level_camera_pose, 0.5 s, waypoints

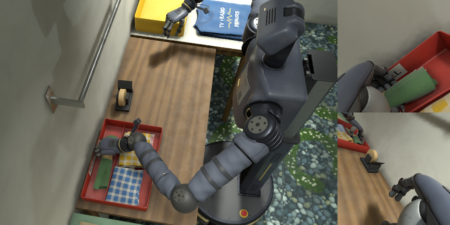R 55 1158 1218, -23 93 -27, -78 -34 -52, 46, tips 15 16 124, 24 78 126, 6 78 125, -10 40 66, -21 39 59. L -221 1291 631, -19 98 3, 96 20 -17, 34, tips 15 -24 124, 21 -73 126, 4 -71 125, -13 -73 122, -28 -75 109. Base. Camera 2099, 3 84 54, 100 -3 0
R514790555477593473422466448046t500500500i500500500m500500500r500500500l500500500 L445823408481598503596520483034t500500500i500500500m500500500r500500500l500500500 B500500500

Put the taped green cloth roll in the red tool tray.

R513790555477593473422466448046r500500499 L445821408481598503597519482054t501515501m500487501
